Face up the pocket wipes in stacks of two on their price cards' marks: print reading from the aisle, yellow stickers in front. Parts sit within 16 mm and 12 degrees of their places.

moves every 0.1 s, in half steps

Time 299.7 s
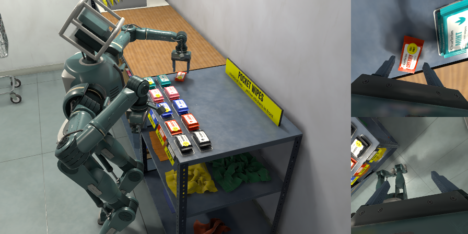C537 R473711502500600500488500401110e425688453 L509761721500600499402500519073e434700720

Re504508502 L500504500e498514500
L500524498
L500542498
L500540498
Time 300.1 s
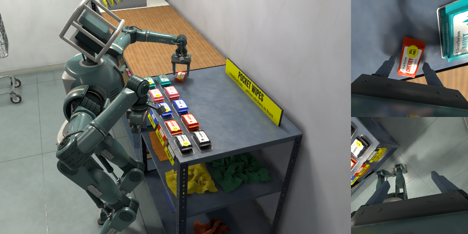C537 R473711502500600500488500401110e425689453 L509768721500600500402500520073e435703720

L500530500
L500514500502500498500
L500504500
hold
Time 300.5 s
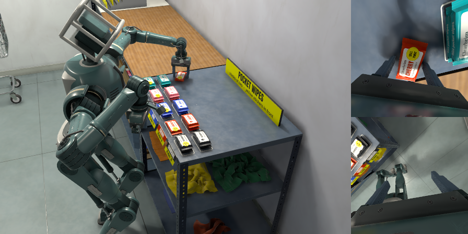C537 R473711502500600500488500401110e425689453 L509770721500600500402500520073e435703720

hold
L500498500500498500470
hold
L500498500
L500498500
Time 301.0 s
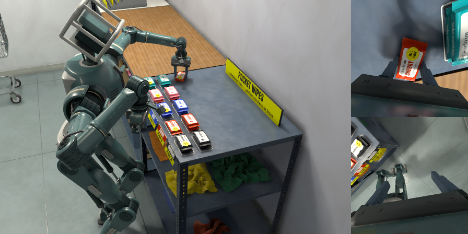C537 R473711502500600500488500401110e425689453 L509770721500600500402500519051e435703720

L500496500
L500494500
L500480494
L499462482500498502500
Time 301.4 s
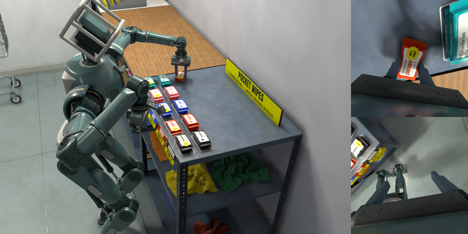C537 R473711502500600500488500401110e425689453 L509769721500600500402500519044e434703720

L497442446498494502500
L495434408498490500500
L493452384500486500500
L491480372500484502500
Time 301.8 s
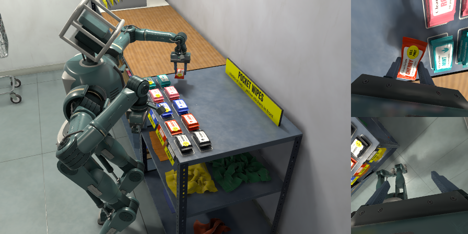C537 R473711502500600500488500401110e425689453 L508756703500600500401500512044e435702720

L492494366498484502500
L490498366498484502500e547494485
L490500366500482500500e557490481
L492500366500482500500e569492476
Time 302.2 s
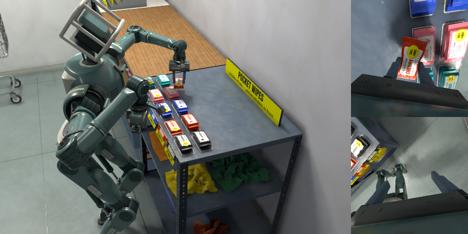C537 R473711502500600500488500401110e425689453 L506755674500600501400500499044e445700717

L492500366498482502500e580492465
L491500368498482502500e586494457
L491500368498484500500e589490445
L490500366498484500500
